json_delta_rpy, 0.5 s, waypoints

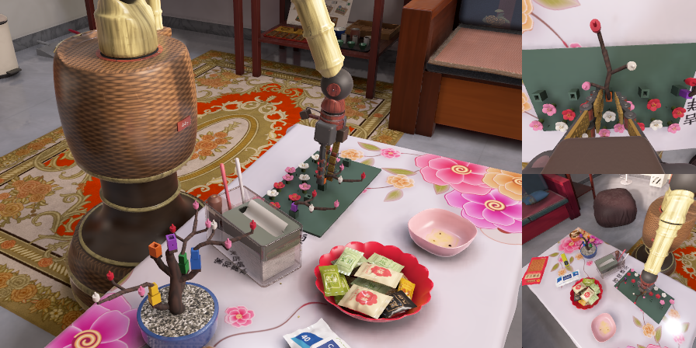R 578 131 55, -8 0 -100, -6 -100 1, 24. Base. Camera 1082 -1112 855, -42 75 -51, 87 49 -1

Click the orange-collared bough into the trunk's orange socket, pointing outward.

{"arm": {"position": {"x": -0.1, "y": 0.3, "z": -1.9}, "rotation": {"roll": 0.4, "pitch": -0.2, "yaw": 0.0}, "grip": 0.00}, "base": {"forward": -0.1, "left": 0.1, "turn_left": 0.0}}
